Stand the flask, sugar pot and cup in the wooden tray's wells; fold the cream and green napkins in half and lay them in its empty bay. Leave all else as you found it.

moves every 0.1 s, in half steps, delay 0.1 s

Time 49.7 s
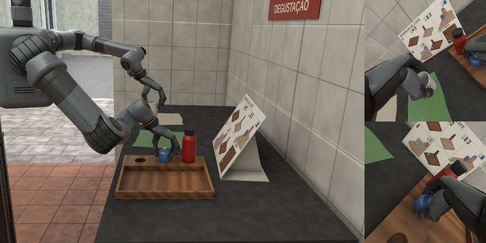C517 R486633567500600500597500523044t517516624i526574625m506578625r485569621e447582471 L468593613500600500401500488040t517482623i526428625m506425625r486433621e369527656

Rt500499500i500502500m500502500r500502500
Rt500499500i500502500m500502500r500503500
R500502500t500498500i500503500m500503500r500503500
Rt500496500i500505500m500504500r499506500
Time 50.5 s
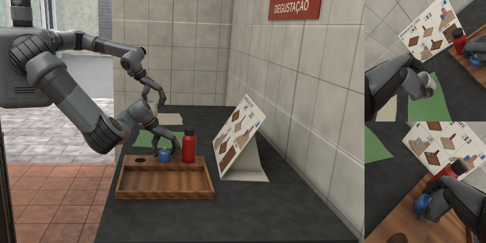C517 R486633567500600500597500523054t517511624i527581625m506582625r484581621e447582471 L468593613500600500401500488040t517482623i526428625m506425625r486433621e369527656

R498476499t500495500i501507500m500505500r499507500e508490497
R500454500e514484496
R501440498e514484499
R497434496500500500500i500501500r500501500e513486498
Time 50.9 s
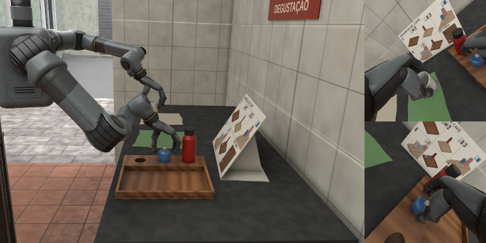C517 R486626567500600501597500523063t517507624i527587625m506586625r484587621e448580471 L468593613500600500401500488040t517482623i526428625m506425625r486433621e369527656

R495422488e514482491
R489410478e515480485 L498500495
R487406468e514480478 L497510471
R487406459e512478473 L494518443500502500500
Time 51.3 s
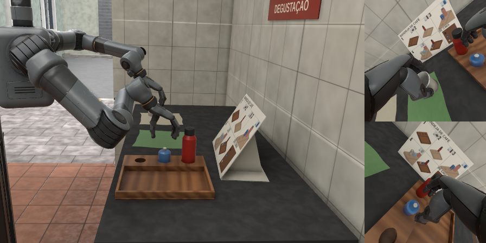C517 R484609564500600501597499523064t517506624i527587625m506587625r484588621e451576468 L468594612500600500401500488040t517482623i526428625m506425625r486433621e369527656

R495416445 L490520416
R509434432 L487520396500502500500t501488498i500506499
R538472432 L488522390500504500500t500490499i500504500m500505499
R564504443 L489528392t500489499i500505500m500506499
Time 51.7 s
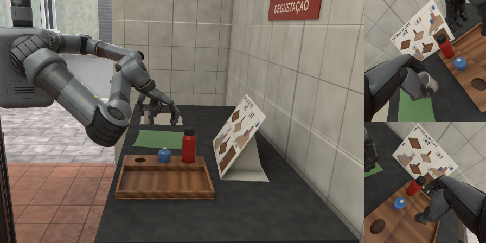C517 R486593550500600501597499523064t517506624i527587625m506587625r484588621e451570456 L465599590500600500400500490040t517483623i526427625m506425625r486433621e381534653

R568508466 L489544401500502500500t501487499i500506499
R558496485 L488558408500502500500t501486498i500507498m500507498
R531492496 L489568422500502500500
R509496500 L491570436
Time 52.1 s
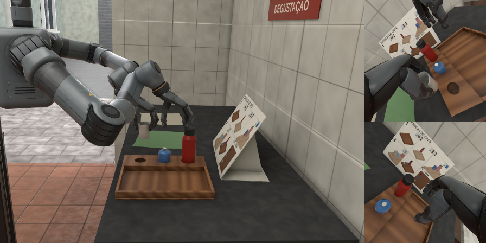C517 R497593545500600501597500523064t517506624i527587625m506587625r484588621e451568453 L463609572500600500400500492040t516482624i526428625m506425625r486433621e391541647

L492560455500502500500
L496540473
L498524487
L498514495
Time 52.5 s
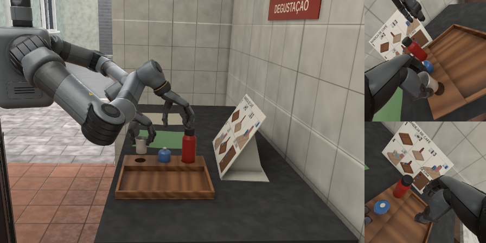C517 R497593545500600501597500523064t517506624i527587625m506587625r484588621e451568453 L462620563500600500400500492040t516482624i526428624m506425625r486433621e397550640

L499504497
hold
hold
hold
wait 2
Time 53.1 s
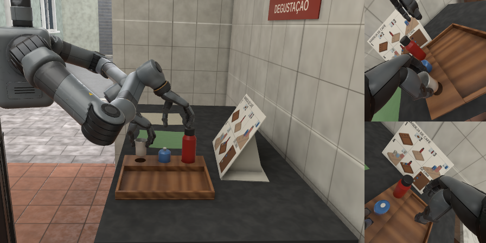C517 R497593545500600501597500523064t517506624i527587625m506587625r484588621e451568453 L461622563500600500400500492040t516482624i526428624m506425625r486433621e397551639

R500500500
hold
R500500500
hold
L500502500
L497508501
L496516500t502486497
L496520498
L496520498
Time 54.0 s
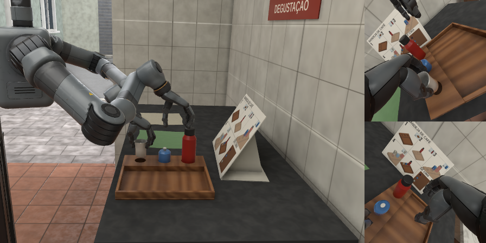C517 R498593545500600500597500523064t517506624i527587625m506587625r484588621e451568453 L461623563500600500400500492040t516482624i526428624m506425625r486433621e397552639

L498520499
L500518500
L500516500
L500514500
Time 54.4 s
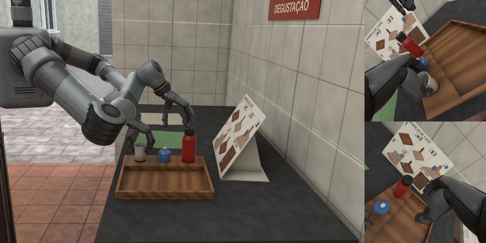C517 R498593545500600501597500523064t517506624i527587625m506587625r484588621e451568453 L461628562500600500400500492040t517482623i526428624m506425625r486433621e397554638

L499514502
L499512502
L498508499
hold
